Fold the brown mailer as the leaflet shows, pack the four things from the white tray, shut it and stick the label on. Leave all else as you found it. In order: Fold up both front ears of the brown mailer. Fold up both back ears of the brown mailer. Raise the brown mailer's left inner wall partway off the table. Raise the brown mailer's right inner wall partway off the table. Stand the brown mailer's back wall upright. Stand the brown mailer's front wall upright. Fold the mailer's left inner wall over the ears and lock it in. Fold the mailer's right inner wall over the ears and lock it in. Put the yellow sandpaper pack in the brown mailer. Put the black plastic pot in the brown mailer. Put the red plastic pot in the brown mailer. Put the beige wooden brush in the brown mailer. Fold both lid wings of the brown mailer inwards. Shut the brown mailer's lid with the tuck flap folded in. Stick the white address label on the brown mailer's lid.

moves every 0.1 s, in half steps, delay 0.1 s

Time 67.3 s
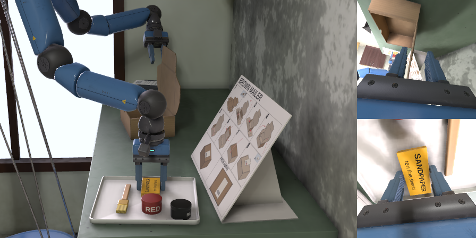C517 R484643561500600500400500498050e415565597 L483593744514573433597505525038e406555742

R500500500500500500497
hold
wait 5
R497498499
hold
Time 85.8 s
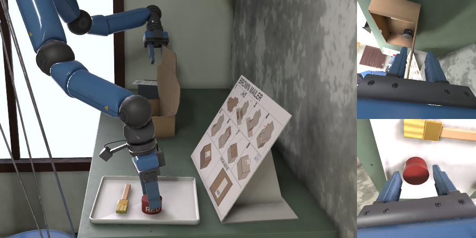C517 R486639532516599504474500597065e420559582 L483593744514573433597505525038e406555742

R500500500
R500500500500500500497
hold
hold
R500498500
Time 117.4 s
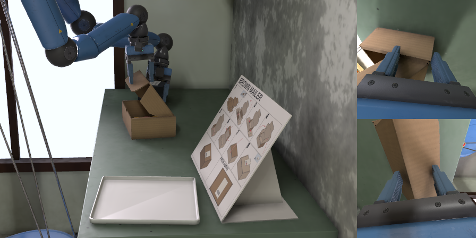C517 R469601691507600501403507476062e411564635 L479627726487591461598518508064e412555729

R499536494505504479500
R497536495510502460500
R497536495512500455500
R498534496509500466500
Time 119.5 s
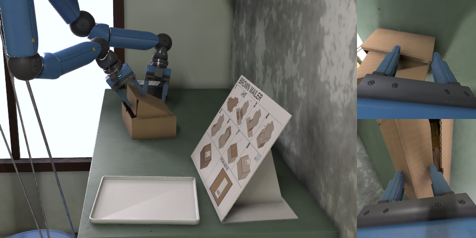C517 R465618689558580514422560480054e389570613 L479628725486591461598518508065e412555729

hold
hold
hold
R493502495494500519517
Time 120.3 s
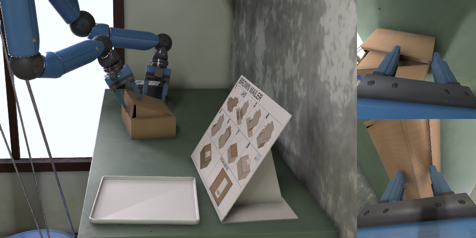C517 R461619688537593509410538477064e393570619 L478628725486591461598518508065e412555729

R487514498487500551500
R493520499489500542500
R496522500492500532500
R498522501495500516500
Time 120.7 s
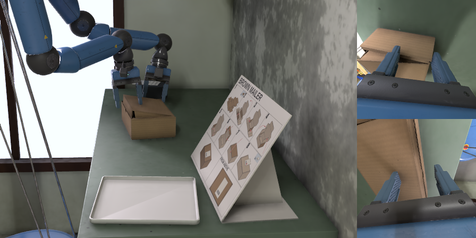C517 R458623687505600501403505475071e403568628 L478628725486591461598519508065e412555729

R500520500
R500514500
hold
hold
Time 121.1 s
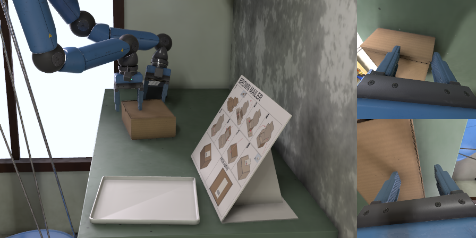C517 R458626687501600500403501475071e404567628 L478628725486591461598518508065e412555729

hold
R504464491 L499476519507498492471
R508432477499500498500 L498446538514492483500
R516440450502500495500 L491448546521488472500
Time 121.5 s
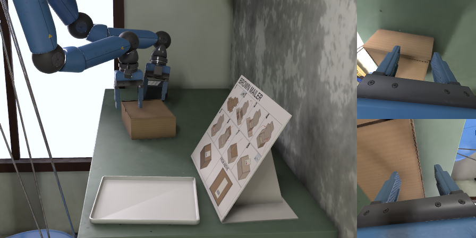C517 R459621686501600500403501475071e403568628 L479624728490592463598514510065e409556729

R521466422502500492500 L478470546528488464500
R522480408503502489500 L472482545533486461500
R523484405503502489500 L473484547535486460500
R526488406501500490500 L474486548532486459500
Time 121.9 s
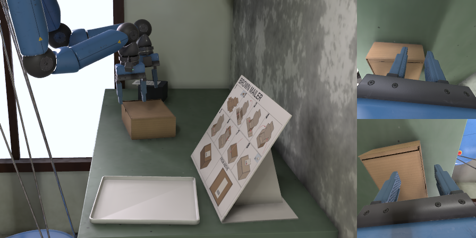C517 R464613666508600503403508476071e396570618 L473617740522597488596480520036e384567723

R528488409501500490500 L473488551531488460500
R529488411500500488500 L466492562527494462500
R526488410500500488500 L459496575522500465500
R525486409501500490500 L458504582513510474500
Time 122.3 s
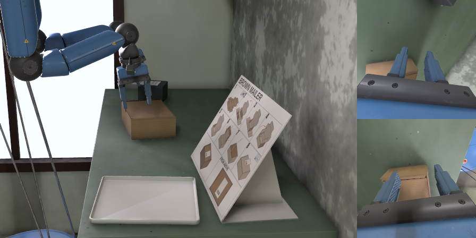C517 R470610646515599504404516476071e389570612 L466615753549587508585450518036e364570717

R524486414501500490500 L459510584505516484500
R517494447 L460514586502518487500
R509498484 L459516587502520487500
R503500501499500498500 L459516587502522487500
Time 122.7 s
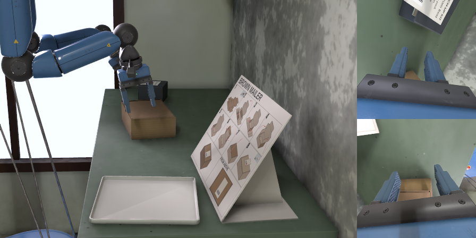C517 R473608634519598505405520476071e387570611 L457618772560580502580440505036e363570717

L458514585502520487500
L457512583500520488500
L462514580500520488500
L487520568501516486500
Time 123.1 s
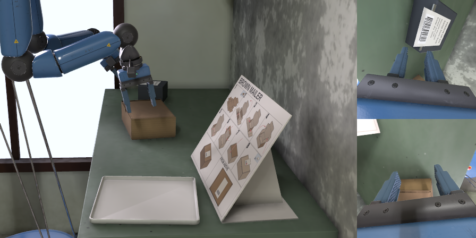C517 R473608634520598505405521476071e386570611 L448621791567573492573432493036e368570727

L514526550499512487500
L516518525
L506506506502502499500
L499500498
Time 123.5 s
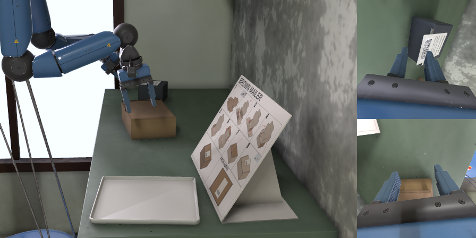C517 R473608635520598505405521476071e386570611 L450624798571569488568428489036e372568735

hold
hold
hold
hold
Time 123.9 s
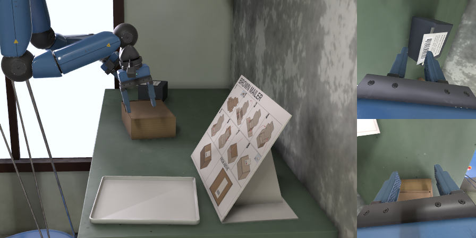C517 R473608634520598505405521476071e386570611 L450624797571569488568428489036e372568735

hold
hold
L500500500
hold
L500500500
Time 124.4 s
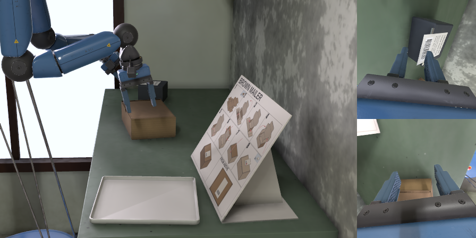C517 R473608634520598505405521476071e386570611 L450624797571569488568428489036e372568735

L516500496498500496500
L544502492498500492500
L548494492498500492464
L529480495499502494500
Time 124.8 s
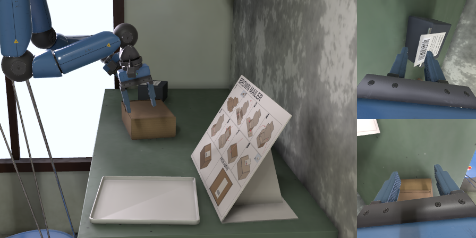C517 R473608634520598505405521476071e386570611 L456625796574566487565425490036e374567736

L508478498
L502488499501500497500
hold
hold
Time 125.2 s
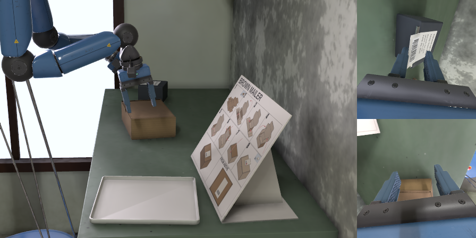C517 R473608634520598505405521476071e386570611 L458621796575565487564424489019e374567736

hold
hold
hold
hold
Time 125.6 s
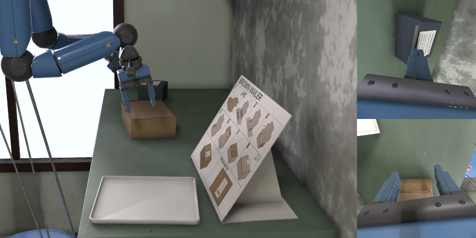C517 R473608634520598505405521476071e386570611 L458621796576564487563423489000e374567736

hold
L486500503500500504500
L469494506502500508500
L454484507503500510500
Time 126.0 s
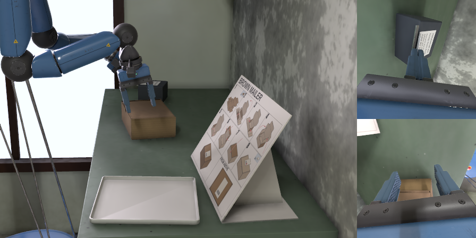C517 R473608634520598505405521476071e386570611 L456621796574566487565425489000e373568735

L451470506502500508500
L459442500
L475414491
L497410474498498496500
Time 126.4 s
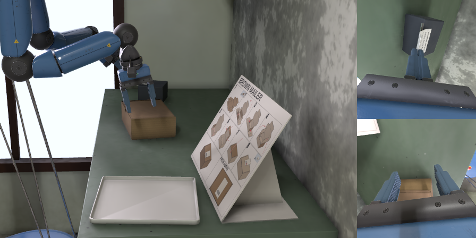C517 R473608634520598505405521476071e386570611 L447611797571569488568428488000e370569731

L518422454499496494500
L539452433499492494500
L552482419498490496500
L556496415498490496500
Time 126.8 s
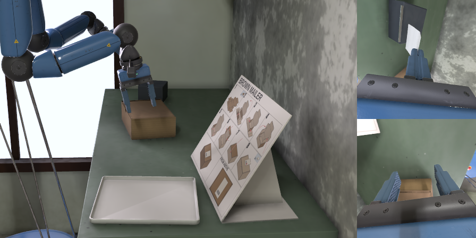C517 R473608634520598505405521476071e386570611 L452597786574567491566426492000e366570722

L556500415500488496500
L556502415500488496500
L556502415500490496500
L556500415500490496500
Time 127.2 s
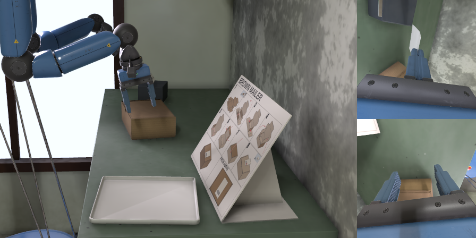C517 R473608634520598505405521476071e386570611 L463598769576565497565424497000e361570715

L553500414500488496500
L547502411500488496500
L538506406500490496500
L518508404500492491500
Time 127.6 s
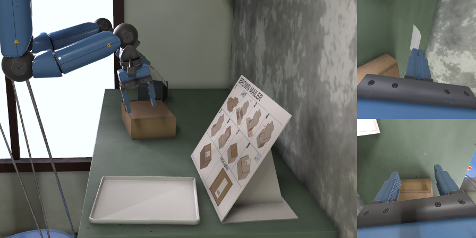C517 R473608634520598505405521476071e386570611 L475598747577563505563422503000e356570714

L501510402500492488500
L489510401500492488500
L485510401500492488500
L485514401500492488500
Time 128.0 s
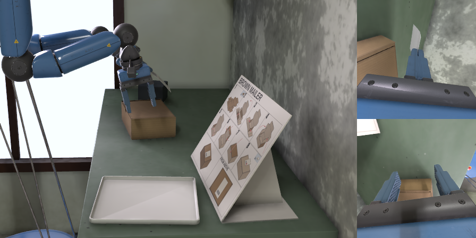C517 R473608634520598505405521476071e386570611 L475600725582557511556418506000e346569717

L485514401500492488500
L485514401502492487500
L486512400502492487500
L486510400500492488500
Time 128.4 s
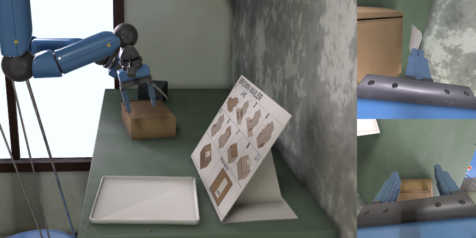C517 R473608634520598505405521476071e386570611 L471603703586549517548413508000e348569723

L487510409500492488500
L492504443500494491500
L497500481
hold
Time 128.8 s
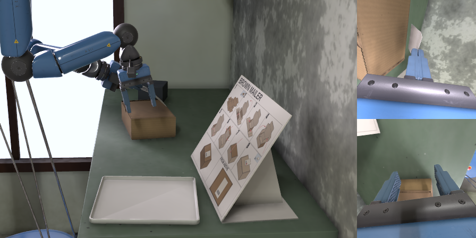C517 R473608634520598505405521476071e386570611 L469605688588542522541409510000e354570723

hold
hold
hold
L499514498
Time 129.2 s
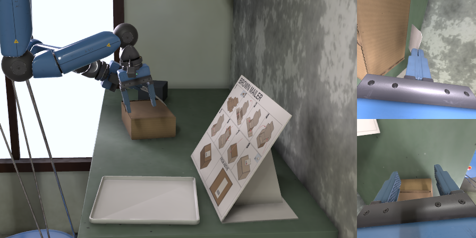C517 R473608634520598505405521476071e386570611 L469605688588542522541409510000e354570723

L496528497500498500500
L495526496
L494522497
L489526497
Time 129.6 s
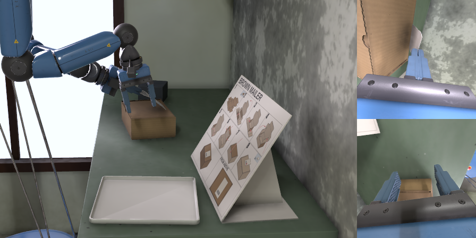C517 R473608634520598505405521476071e386570611 L468610687588542523541409511000e355570722

L485532497
L485534497
L486534496
L491530496
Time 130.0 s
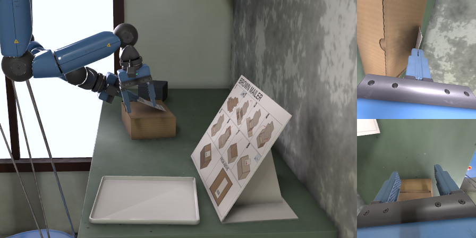C517 R473608634520598505405521476071e386570611 L465617687588542523541409510000e355570723

L495524498500500500513
L498512501
L500504500
hold
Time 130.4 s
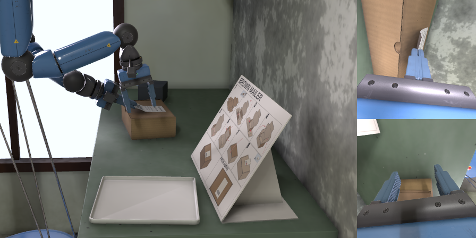C517 R473608634520598505405521476071e386570611 L464621687588542523541409510000e355570722

hold
hold
hold
hold
